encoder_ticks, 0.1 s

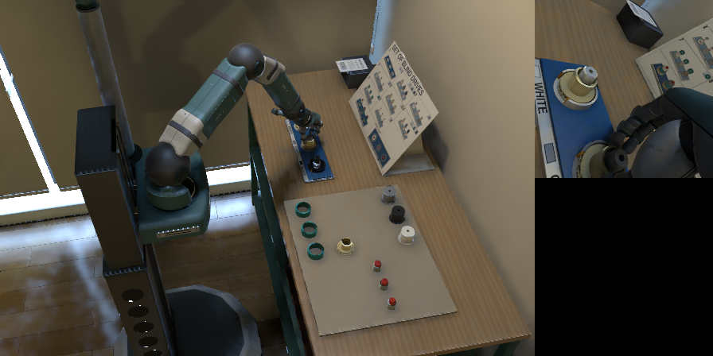R joints -37 57 94 -7 0, 548 392 58, 0 0 -100, 79 61 0, 33, tips 14 22 125, 24 69 126, 6 70 125. Torso joints 677. Base. Camera 120 -1072 1434, 13 68 -72, 98 -20 -1
1622,2691,3116,1963,2047,33,14,22,125,24,69,126,6,70,125,677,0,0,2048

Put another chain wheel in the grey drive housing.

1630,2650,3143,1977,2045,49,15,15,124,24,79,125,6,79,125,677,0,0,2048
